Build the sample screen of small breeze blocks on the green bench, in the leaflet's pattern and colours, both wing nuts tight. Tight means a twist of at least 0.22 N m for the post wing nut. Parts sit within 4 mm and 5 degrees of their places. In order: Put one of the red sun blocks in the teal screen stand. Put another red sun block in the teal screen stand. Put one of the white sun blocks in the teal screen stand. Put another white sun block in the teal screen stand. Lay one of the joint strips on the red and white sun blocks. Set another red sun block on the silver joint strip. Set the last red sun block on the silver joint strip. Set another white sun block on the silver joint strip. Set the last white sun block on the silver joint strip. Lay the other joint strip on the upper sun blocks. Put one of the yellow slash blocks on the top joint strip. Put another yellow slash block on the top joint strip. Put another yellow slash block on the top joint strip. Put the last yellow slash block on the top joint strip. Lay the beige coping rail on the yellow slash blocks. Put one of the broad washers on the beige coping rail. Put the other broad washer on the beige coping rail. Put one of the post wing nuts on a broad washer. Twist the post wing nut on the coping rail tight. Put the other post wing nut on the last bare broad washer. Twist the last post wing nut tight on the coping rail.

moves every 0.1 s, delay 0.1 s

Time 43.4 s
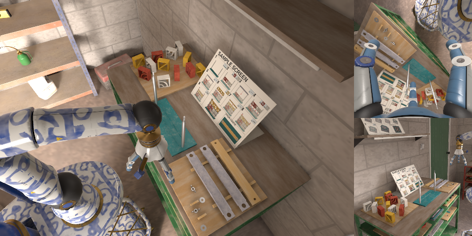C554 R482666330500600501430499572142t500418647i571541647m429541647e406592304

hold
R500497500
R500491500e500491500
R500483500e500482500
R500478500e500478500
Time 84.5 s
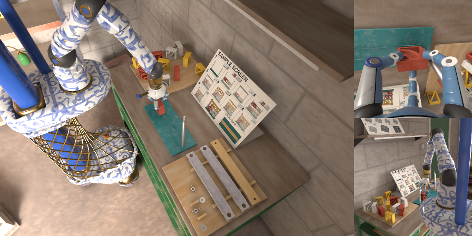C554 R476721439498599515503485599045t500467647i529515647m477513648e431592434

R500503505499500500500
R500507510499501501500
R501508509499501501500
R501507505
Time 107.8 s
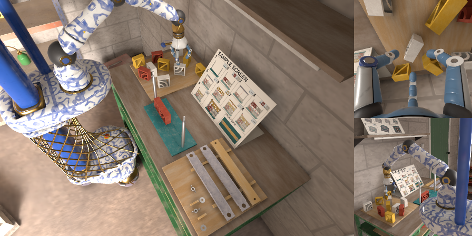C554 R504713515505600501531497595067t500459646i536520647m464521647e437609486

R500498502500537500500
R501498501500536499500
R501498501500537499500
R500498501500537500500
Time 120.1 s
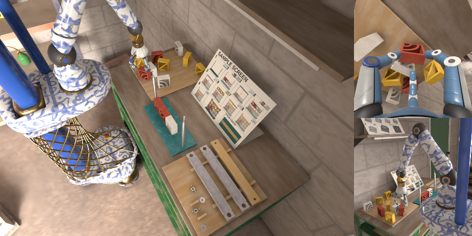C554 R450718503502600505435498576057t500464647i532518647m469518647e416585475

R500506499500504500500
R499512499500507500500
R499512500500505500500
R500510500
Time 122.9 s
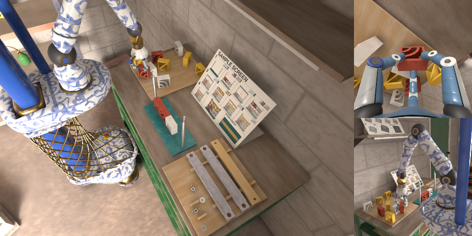C554 R449718503503600504442498581041t500472646i526513647m476515647e417586476

R516452500500504501500
R532462501500508501500
R550479502500511500500
R560494502500513500500
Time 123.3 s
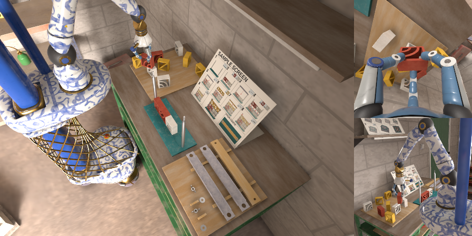C554 R459699504503600505448497586041t500472646i526513647m476515647e408579469

R564500502500514500500e534523515
R562502502500513499500
R553506503500511499500
R541511501500509499500
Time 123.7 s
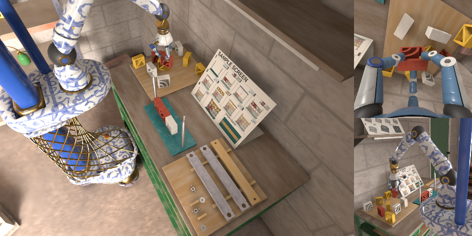C554 R486699505502600504466497594041t500472646i526513647m476515647e423589474

R525520501500506498500
R510528500
R502531500
R500531500
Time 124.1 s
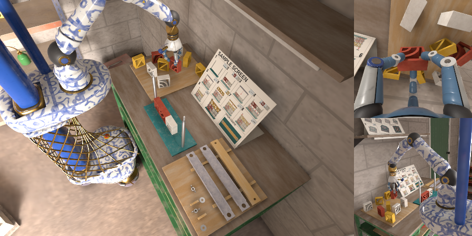C554 R495710505503600503473498596041t500472646i526513647m476515647e432598477

R500529500
R499527500
R499519500
R500511500
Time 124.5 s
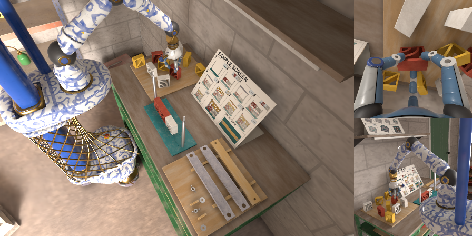C554 R495722505504600503473498596041t500472646i526513647m476515647e437605479

R500507500
R500506500
hold
R499501500t500500501i498502500m501498499
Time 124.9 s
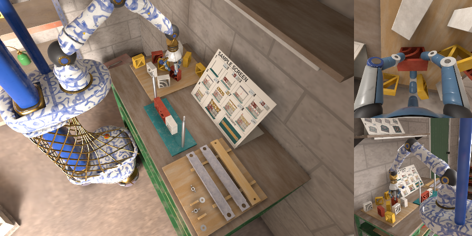C554 R496725505504600503473498596041t500472646i526513646m476515647e439607480

Rt500499502i497503501m502497499
Ri496505500m503496498
Ri496506501m506494498
R500501500t500502500i495506500m509492497
Rt500503499m511491496
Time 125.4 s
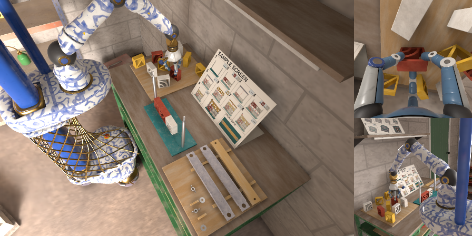C554 R495725505504600503473498596043t500470648i525514647m474515647e439607480

hold
Rt500501499i500499499m502499500
R500501500t500499500i500499500m501500500
Ri500501500m499500500
Rt500499500i501502500
Rt500498500i502502500m499501499
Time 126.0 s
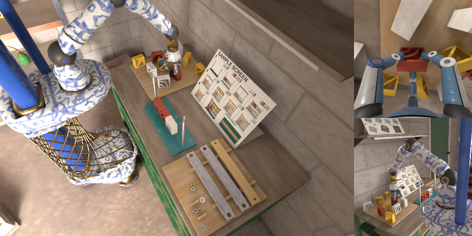C554 R495726505504600503473498596044t500470648i525514647m473515647e439607480

Rt500497500i503502500m498501500
Rt500493500i505504500m495503500
R500500500t500490500i508505500m492505500
Rt500492499i507505499
Ri505503499
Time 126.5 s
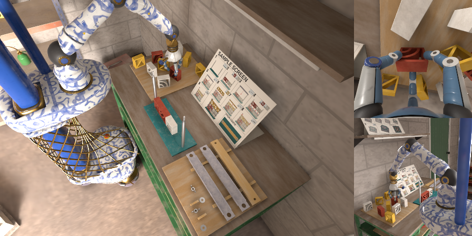C554 R495726505504600503473498596057t500463648i531518647m468518647e439607480

hold
Ri501500500
hold
hold
R500490500
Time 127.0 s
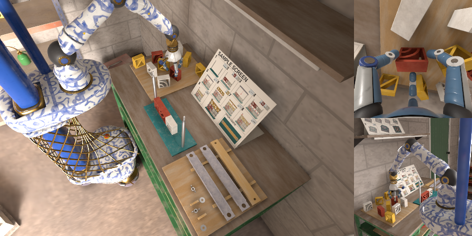C554 R495726505504600503473498596067t500459647i536521646m464520647e439607480

R500480500
R497475500500501500500
R493475501
R479481504498504499500
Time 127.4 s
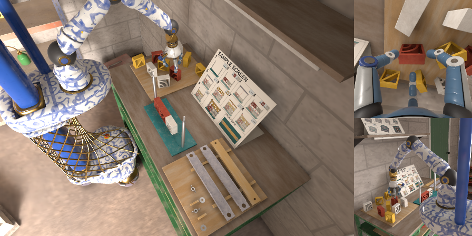C554 R495717505504600503474498596067t500458647i536520647m464520647e436603479

R464489508497506498500
R452492511496508497500
R446492511495509497500
R447493511495509497500
